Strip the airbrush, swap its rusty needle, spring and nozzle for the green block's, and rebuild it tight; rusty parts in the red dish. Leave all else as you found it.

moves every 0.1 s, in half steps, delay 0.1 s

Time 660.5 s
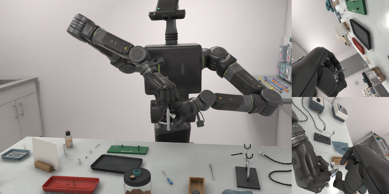C514 R516571482504600492574491433009t518530607i518564608m506544574r490540566l479539560e431496536 L515589480464524410593499462000t518465606i519445608m507455562r489457555l477458551e629584533

R444488521500492500500e441524535
R429498527500490500500
R419508529502490499500
R415514531503490501500
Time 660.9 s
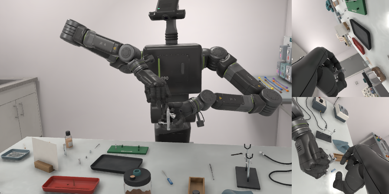C514 R505569486505600492577492437010t517529607i518565608m506544574r490540566l479539560e419501543 L515589480463524410593499462000t518465606i519445608m507455562r489457555l477458551e629584533

R415520531503490501500e428570559 L501498502506500499500
R416524533501490502500 L503498501510500498500
R415530531501490502500 L503498501507500497500
R417536530503488501500
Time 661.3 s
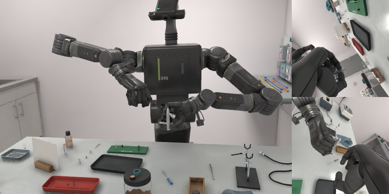C514 R487573492505600494581492442010t517529607i518565608m506544574r490540566l479539560e404515555 L515589481464528411593500462000t518465606i519445608m507455562r489457555l477458551e629582532

R418544532502488499500
R418548532500490500500
R417554530501490502500
R417560530503490501500
